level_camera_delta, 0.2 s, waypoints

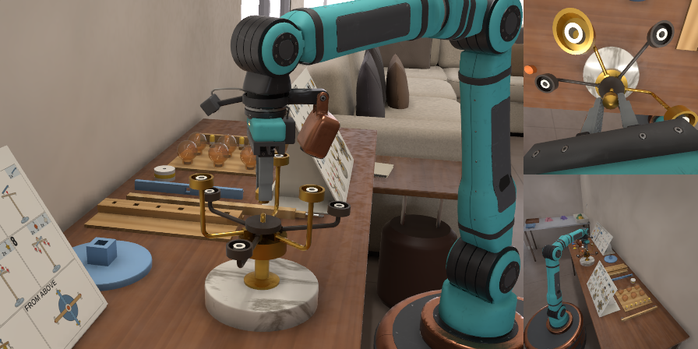R 10 336 914, 0 100 0, -11 0 99, 26. Base. Camera 537, 1 32 95, 100 -2 0

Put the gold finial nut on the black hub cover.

R499502501500500500484 B500500500
